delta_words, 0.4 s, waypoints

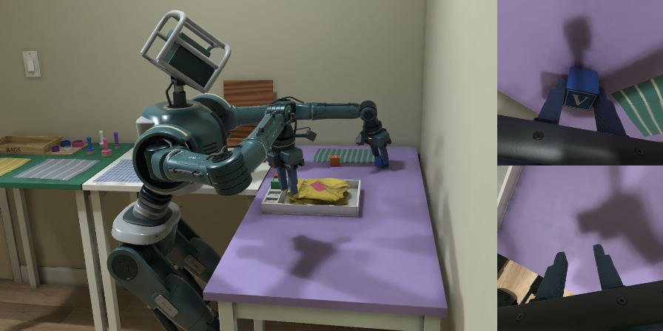R 83 561 1526, 10 99 8, 55 1 -84, 35. L 466 682 2120, 29 94 17, -49 -1 87, 35. Base. Camera 1497, -1 31 95, 100 5 0

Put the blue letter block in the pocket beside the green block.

R right 0 L left 15 up 57 near 8 ccw 7 close 35 B500500500
